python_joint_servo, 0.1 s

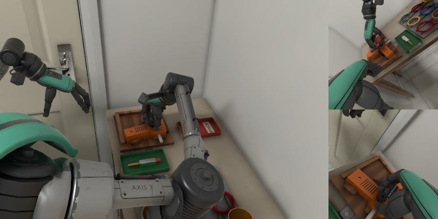R joints 67 39 -59 86 83 -67 -30, 562 -103 59, -2 -1 -100, 40 92 -2, 24, tips 15 27 124, 24 65 125, 7 67 125, -10 43 56, -22 42 51. L joints 27 28 -18 138 46 -101 6, 392 96 129, 0 0 -100, -73 69 0, 96, tips 15 12 123, 21 -106 124, 4 -106 125, -13 -107 122, -28 -104 102. Torso joints 234. Base. Camera -71 -519 659, 70 41 -58, 53 -85 3
right.servo_j([1.173, 0.679, -1.025, 1.499, 1.454, -1.169, -0.518])
right.gripper.move(0.024)
right.move_thumb(0.015, 0.027, 0.124)
right.move_index(0.024, 0.065, 0.125)
right.move_middle(0.007, 0.067, 0.125)
right.move_ring(-0.010, 0.043, 0.056)
right.move_little(-0.022, 0.042, 0.051)
left.servo_j([0.480, 0.482, -0.313, 2.404, 0.797, -1.767, 0.100])
left.gripper.move(0.096)
left.move_thumb(0.015, 0.012, 0.123)
left.move_index(0.021, -0.106, 0.124)
left.move_middle(0.004, -0.106, 0.125)
left.move_ring(-0.013, -0.107, 0.122)
left.move_little(-0.028, -0.104, 0.102)
torso.move(0.234)
base.move(0.000, 0.000, 0.000)

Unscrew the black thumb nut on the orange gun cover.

right.servo_j([1.142, 0.744, -1.061, 1.704, 1.097, -1.098, 0.157])
right.gripper.move(0.029)
right.move_thumb(0.015, 0.025, 0.124)
right.move_index(0.024, 0.067, 0.126)
right.move_middle(0.006, 0.068, 0.125)
right.move_ring(-0.010, 0.043, 0.057)
right.move_little(-0.021, 0.042, 0.051)
